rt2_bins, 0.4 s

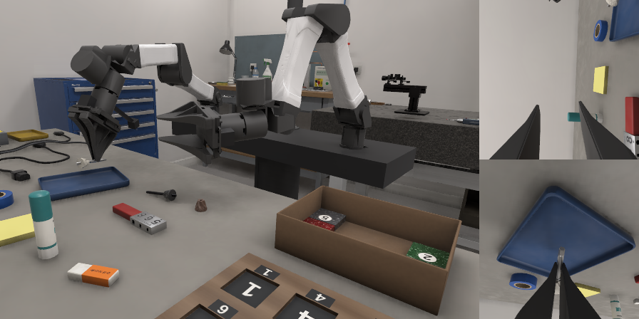R 631 -67 859, 52 18 -83, -35 94 -1, 5. L 582 140 952, 92 -39 -8, -15 -15 -98, 42. Camera 933 671 1067, -71 -65 -28, -68 73 2

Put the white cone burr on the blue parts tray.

0 127 128 117 127 130 128 255 128 128 128 128 128 128 111
